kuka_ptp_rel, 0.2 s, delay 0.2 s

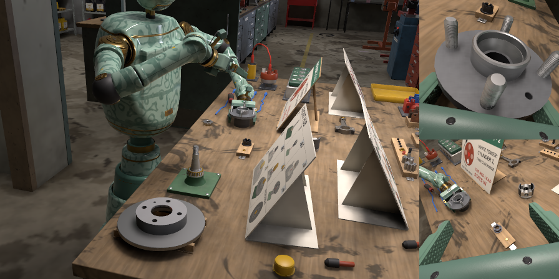R joints 78 56 -52 112 -86 68 -43, 482 -124 339, 22 84 -49, 97 -26 -1, 110. L joints 37 76 -75 104 -19 37 -134, 385 249 20, 33 -86 -38, -93 -36 1, 100. Torso joints 340. Base. Camera 1069 -1427 684, -41 82 -39, 89 46 4

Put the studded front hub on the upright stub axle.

L: PTP_REL {A1 0.10, A2 -0.10, A3 -0.07, A4 -0.20, A5 -0.10, A6 0.20, A7 0.18}
L: GRIP(78.0)
